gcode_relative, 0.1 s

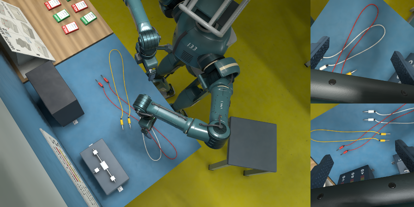R 346 64 1196, 0 0 -100, 0 100 0, 110. L 381 287 1044, -23 30 -92, 80 60 0, 110. Base. Camera 613 500 2227, -22 -25 -94, -90 41 10

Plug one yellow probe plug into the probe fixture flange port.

T1 G91 G1 X3.0 Y-3.6 Z-2.5 A0.0 B0.6 C-1.5 S70.0
T2 G91 G1 X0.0 Y0.0 Z0.0 A0.0 B0.0 C0.0 S70.0
